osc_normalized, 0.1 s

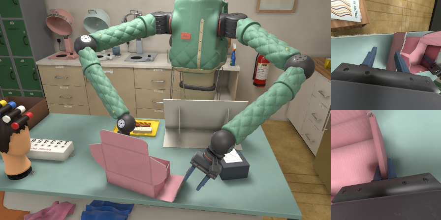R 893 -178 901, 47 -6 -88, -11 -99 1, 9. L 943 182 955, 25 -45 -86, -10 -89 44, 50. Base. Camera 1652 297 1638, -85 -27 -45, -30 95 0

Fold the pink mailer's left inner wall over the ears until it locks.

[0.001, 0.003, 0.000, 0.000, 0.000, 0.000, 0.84, -0.007, -0.060, 0.025, -0.102, -0.002, 0.008, -0.05, 0.000, -0.001, -0.001]
